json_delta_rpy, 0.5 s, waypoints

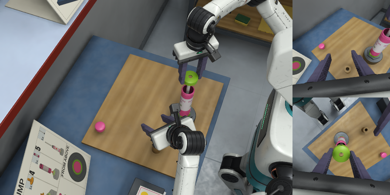R 409 -61 298, 0 0 -100, 74 67 0, 52. L 470 109 227, 54 -45 -71, -64 -77 0, 64. Base. Camera 302 650 1239, 19 -52 -84, -93 -36 1

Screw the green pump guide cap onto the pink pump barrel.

{"right": {"position": {"x": 1.3, "y": 0.2, "z": -18.6}, "rotation": {"roll": 0.0, "pitch": 0.0, "yaw": -0.1}, "grip": 0.33}, "left": {"position": {"x": -0.4, "y": 0.0, "z": 0.3}, "rotation": {"roll": 0.2, "pitch": -0.1, "yaw": -0.6}}, "base": {"forward": -0.5, "left": 0.0, "turn_left": 0.0}}
